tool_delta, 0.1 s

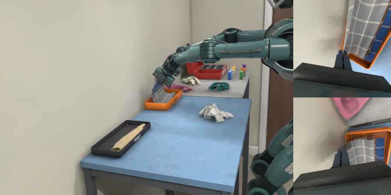R 79 387 1709, -55 80 25, 73 60 -31, 2. L 16 391 1498, -56 79 24, 72 61 -32, 2. Base. Camera 499, -2 28 96, 100 7 0

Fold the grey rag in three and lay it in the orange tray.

R500501505501499500498 L499498508501500500498 B500500500
